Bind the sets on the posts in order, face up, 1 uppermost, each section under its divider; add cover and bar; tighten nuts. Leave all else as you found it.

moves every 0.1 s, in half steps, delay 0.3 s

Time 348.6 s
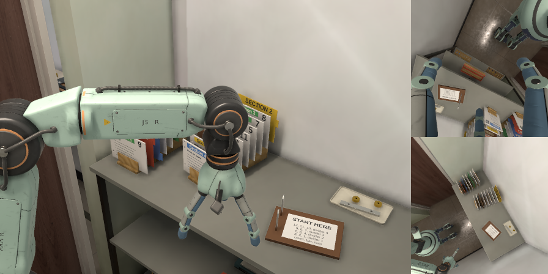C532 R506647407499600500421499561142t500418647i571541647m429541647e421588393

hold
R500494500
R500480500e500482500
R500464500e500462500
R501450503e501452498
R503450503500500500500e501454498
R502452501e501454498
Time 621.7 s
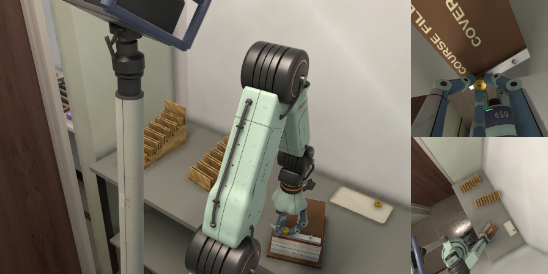C532 R556711466500600500514500401021t500482645i516508646m483509645e531575428

Rt500497500i503502500m499501500
Rt500496501i503502501m499501501
Rt500496501i503502501m498502501
Ri502502501
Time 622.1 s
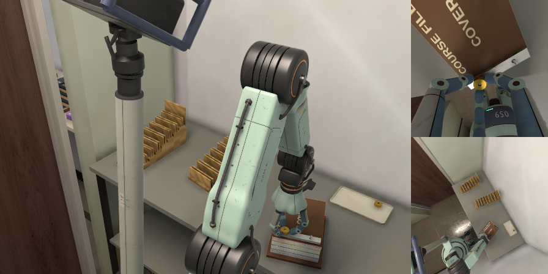C532 R556711466500600500514500401027t500479645i519510645m480511645e531575427

hold
hold
R500500500500454500500
R500500500500408500500
R500500500500394500500
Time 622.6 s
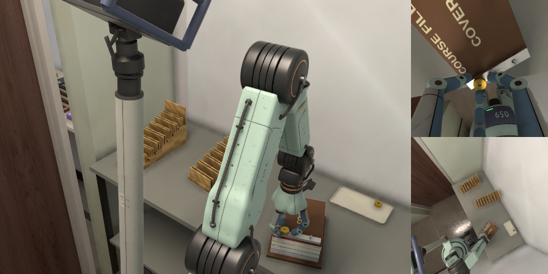C532 R556711466500600500514500401035t500475646i522513646m478513646e531575427

R500500500500394500500
R500500500500392500500
R500500500500392500500
R500500500500390500500
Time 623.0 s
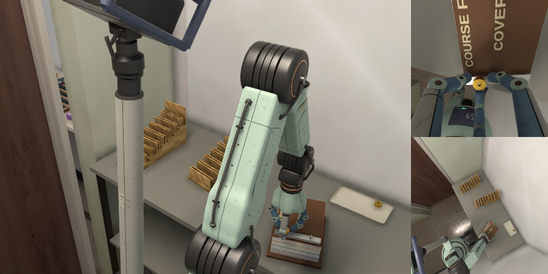C532 R556711466500600500571500430035t500475646i522513646m478513646e531575427

R500500500500392500500
R500500500500392500500
R500500500500392500500
R500500500500390500500t500506498i491495496m509495497
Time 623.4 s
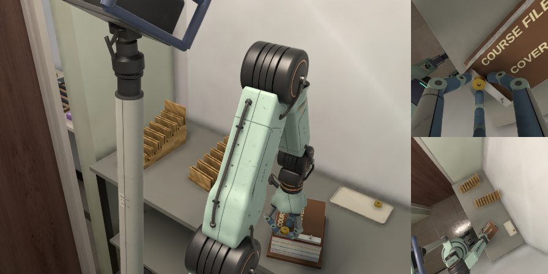C532 R556711466500600500599500515035t500475646i522513646m478513646e531575428

R500500500500398500500t500504500i496498500m503498500
R500500500500438500500t500503501i497498501m503498501
R500500500500480500500t500502502i499499502m501499502
Rt500503501i497498501m503498501
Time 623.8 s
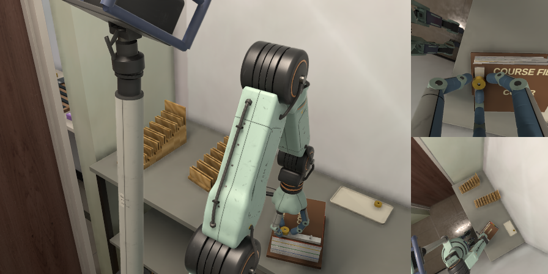C532 R556711466500600500565500576027t500478645i518511645m482511645e531575427

Rt500505498i493496497m507496497
Rt500513493i484491490m516491490
Rt500511494i486492491m514492491
hold
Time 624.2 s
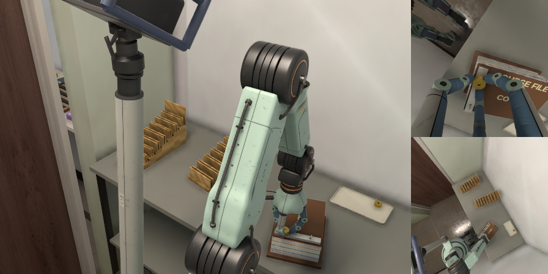C532 R556711466499600500551500586022t500481647i516509647m484509647e531575427

Rt500513493i483491490m517490490
Rt500516492i480489488m520489488
Rt500517492i479489487m521488487
Rt500517491m521488486
R502500501
R502500501500506500500t500516492m521488487
R502500501500534500500t500519490i477488484m523487484
R502500501500564500500t500521488i474486481m526485481
R500500500500576500500t500523486i471485478m528483478
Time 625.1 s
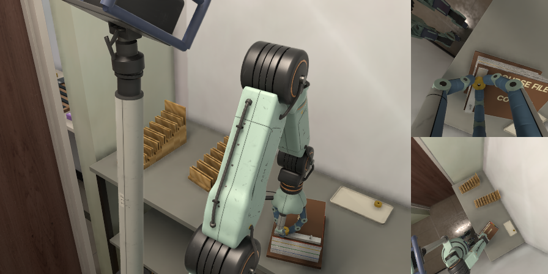C532 R556711466499600500551500586018t500482645i514508645m485508645e531575428

R500500500500574500500t500524486i470486478
R500500500501546498500t500524486i470486477m529482477
Rt500525485i468485476m530481476
R500500500500502500500
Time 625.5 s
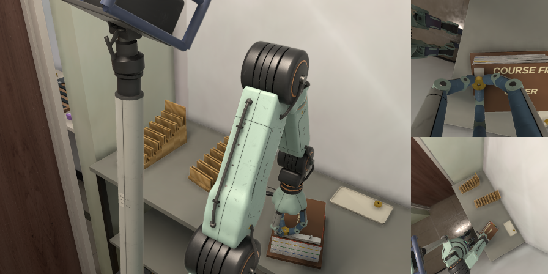C532 R556712466499600500584501554017t500483645i515507645m486509645e531575428

Rm530480475
R502500501500506500500
R502500501500530500500i468486476
R500500500500556500500
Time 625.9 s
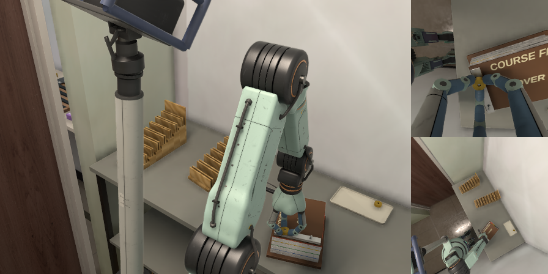C532 R556712466500600500591500542017t500483645i514507645m486509645e531575428

R500500500502572501500
R500500500502578501500
R500500500500580500500
R502500501500574500500i466490476m527477476
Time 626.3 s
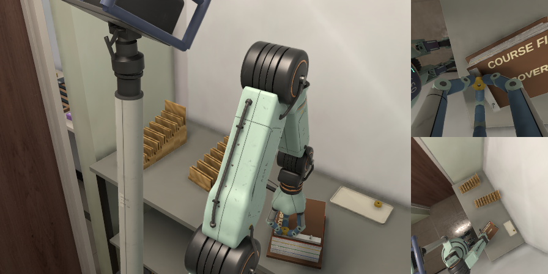C532 R556712466500600500599500514017t500483645i515506645m487510645e531575428

R501498503500546500500t500524486i464493476m523475477
Rt500523486i462497477m520472478
Rt501522487i462499478
Rt501522487i462500478m517470479
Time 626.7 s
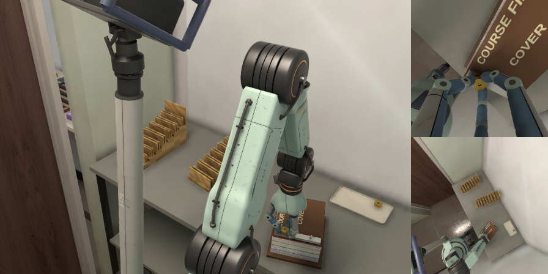C532 R556712465500600500592500461018t500484645i518500644m492513644e531575428

Rt501517491i469498484m516477485
Rt500506497i490498496m506493496
R503496503t500499500i501498500m499501500
Rt500497500i503499500m497501500
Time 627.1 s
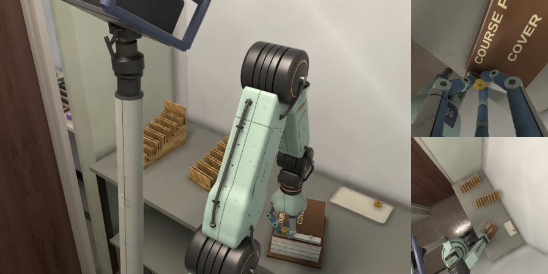C532 R556712466500600500591500458018t500484645i518501645m492514644e531575428

Rt500496500i503501500m496502500
Rt500492500i505508500m489502501
Rt500491501i504510501m487500502
Rt500495501i502509501m490499502
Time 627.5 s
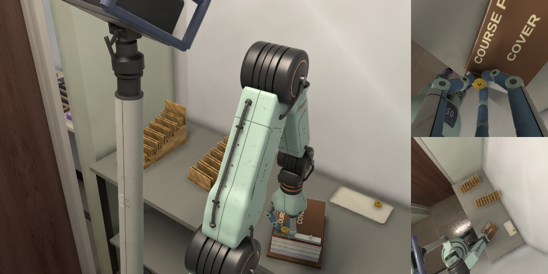C532 R556711466500600500591500458024t500480645i521501645m490516645e531575427

R500498500i501506501m495498501
R500488500
R500476500i500502500m499499500
R498462499i500501500
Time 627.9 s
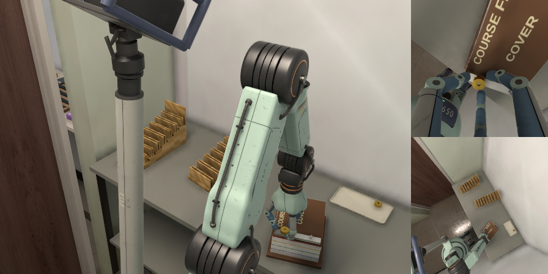C532 R556711466500600500591500458039t500472646i524511646m478515646e531575427

R504454502m500499500
R522460514500492500500t500505499i493496498m507495498
R546472526501484498500t500502500i498499500m501499500
R568486539499476497500t500507498i490495497m509495497
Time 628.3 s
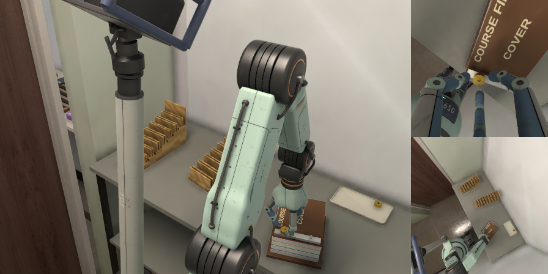C532 R556706466500600500591500458040t500472646i524514646m477514646e528573424

R584496548500468496500t500499501i502501501m498502501
R597504554500462496500m497502501
R606510557500458496500
R609520561500454494500
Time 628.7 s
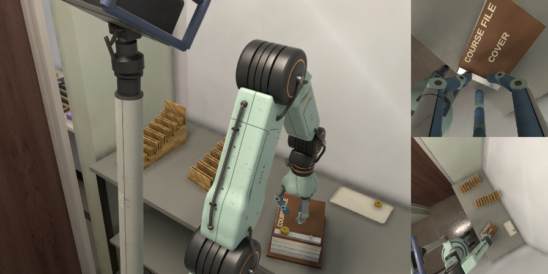C532 R567699473501600500596499471027t500477645i518510645m482510645e532575426

R610526563501450492500
R610530563501448492500
R610532563503448493500
R611538562503448493500
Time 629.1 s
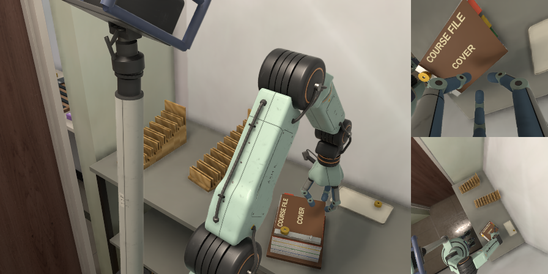C532 R588702484503600501600497499035t500474647i522513646m478513646e542582435

R609540561501450492500
R607542560500452494500
R606546562500454494500
R600544557502460494500
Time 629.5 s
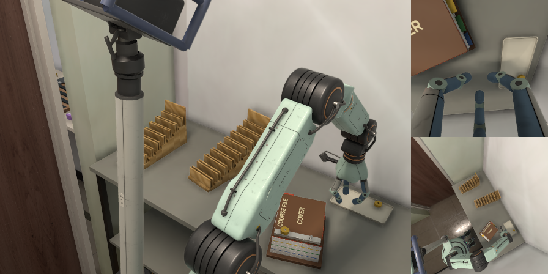C532 R612709498507600504592492538036t500474647i522513646m478513646e557598445

R589540550502466494500
R572534541502472494500
R554528531502480494500
R531516519502488496500
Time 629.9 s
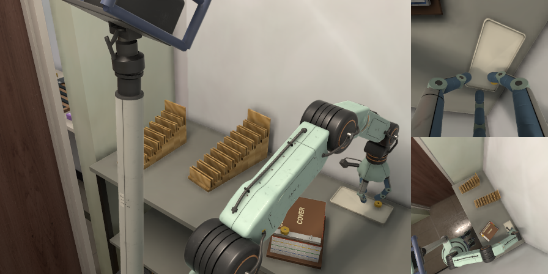C532 R635718512508600506574490567036t500474647i522513646m478513646e571622454

hold
hold
hold
R500520500499500502500
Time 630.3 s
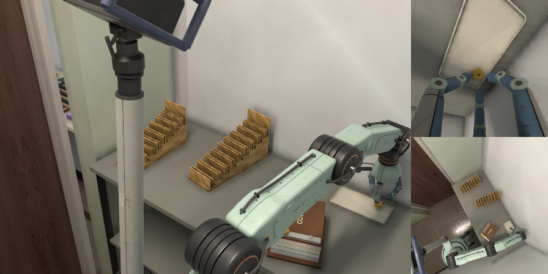C532 R647724519509599508562488578036t500474647i522513646m478513646e577645457

R499540497497500503500
R499542497
R502532501501500498500t500505500i496498500m504498500
R502518501
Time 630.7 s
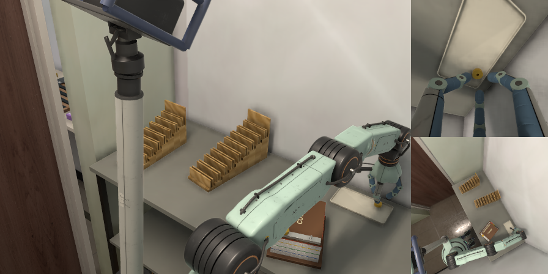C532 R647727519508599508562489578036t500474647i522513646m478513646e578650457

Rt500506500i496498500m504497500
Rt500505500i496498500m504497500
Ri496498500m504497500
Rt500507497i490494496m510494496
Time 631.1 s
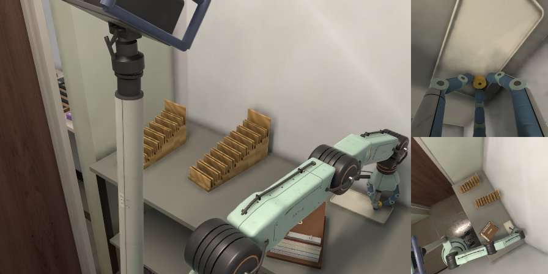C532 R647732518509599508562489578029t500478647i520511647m480512647e578652457

Rt500515492i480488488m520489488
Rt500519490i476486484m524487484
Rt500516491i479488486m521488486
R500494500t500515492i479489487m520489487
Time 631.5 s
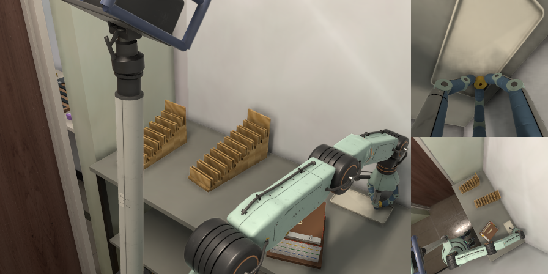C532 R647732518509599508562489578020t500483646i516509646m484509646e578652457

R498482499499500502500
R496462498t500516491i478488486m522488486
R495446496499498502500
R484442487497484503500
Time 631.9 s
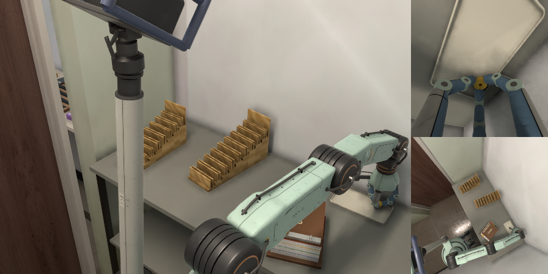C532 R647732518509599508562489578018t500484645i516508646m485508646e578652457

R471448477495468502500
R457452467496452500500
R448456459496440500500t500517491i477488485m523488485
R438460450496430500500
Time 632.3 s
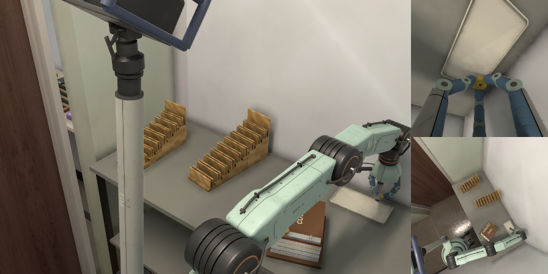C532 R645722517507600507558491581018t500484645i516508646m485508646e577643456

R430466445496422500500
R422470439496414500500
R416474437494410500500
R413476433494410500500
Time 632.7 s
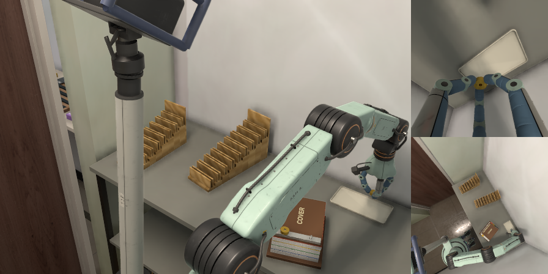C532 R634712508505600507518493598018t500484645i516508646m485508646e570618451

R411480432494410500500
R411484432494410500500
R409486432496410500500
R411488432496410500500
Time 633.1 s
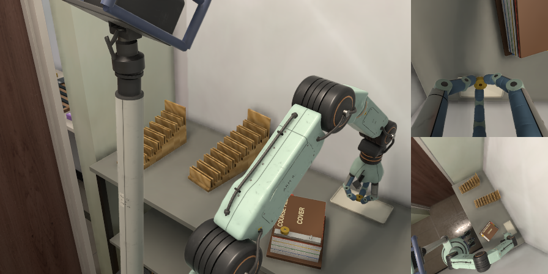C532 R614705492502600506446496584018t500484645i516508646m485508646e556593440

R417490435496410500500
R423492440496412500500
R429494446496416498500
R436496451496424498500
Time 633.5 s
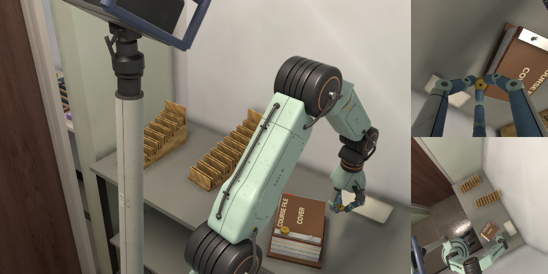C532 R597703479500600504408499539018t500484645i516508646m485508646e547584433

R444498457496434500500
R457498467496446500500
R469500476497460501500
R483500489498478499500
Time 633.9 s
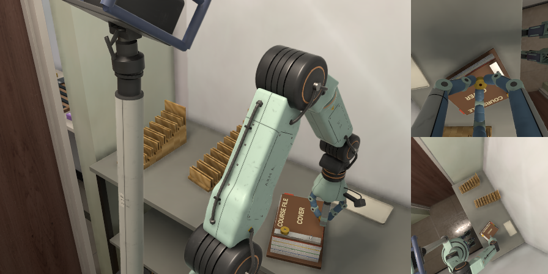C532 R581701466500600502403501477018t500484645i516508646m485508646e537576424

R496500498500492500500
R500500500
hold
R500502500499502502500i477489486m522487486
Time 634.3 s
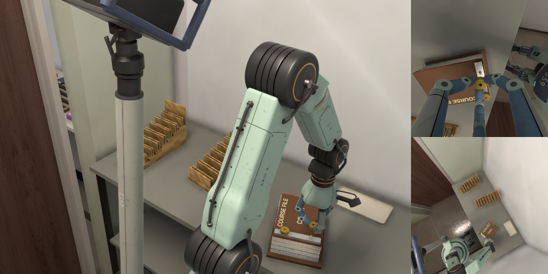C532 R574701461500600500414500449018t500484645i516508646m485508646e532573421

R504516500494508510500
R506528500489512517500
R506530500492508514500
R502524501
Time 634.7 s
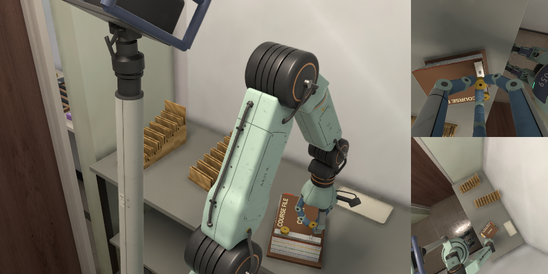C532 R574701461499600500414500448018t500484645i515509646m485508646e533573421

R498518499t500513493i482486488m521493488
R498514499t500510496i487488492m517496492
R500512500
R500512500501500498500t500510495
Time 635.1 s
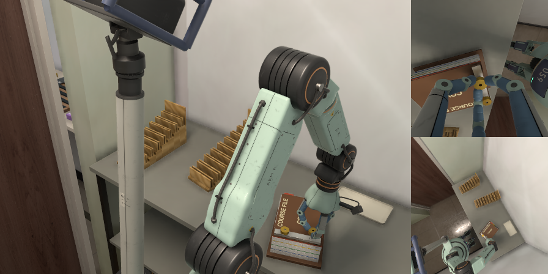C532 R574708461490599495412489454018t500485645i514511646m484506645e540578427

R499508497505496489500t500512494m517494491
R497500497510492480500i484491491
R497500497508492486500t500512494i482490490m519491490
Rt500514492i481489488m520490488
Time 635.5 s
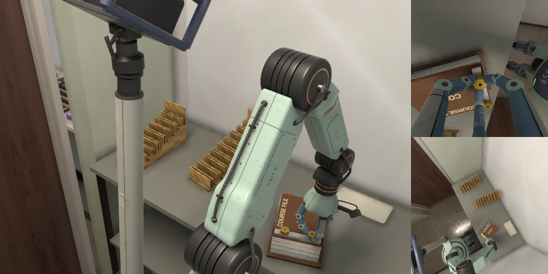C532 R574710461492600496412491453018t500484646i516509646m485509646e540578428

hold
Ri482490489m520491489
R501500498500508500500t500516491i480489487m522490487
R501498498500550500500t500517491i479488486m523490486
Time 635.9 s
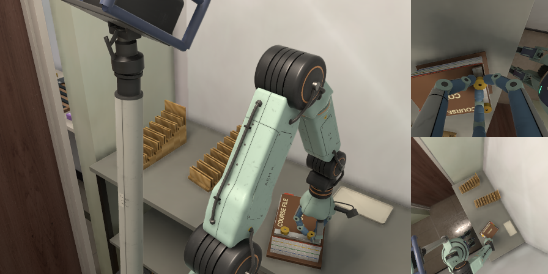C532 R574710460500600500414500449018t500484646i515508646m484508645e538577426

R503498499500596500500t500518490i478488486m524489485
R503498499501616498500i477489486
R503498499501620498500m523487485
R501498498500618500500
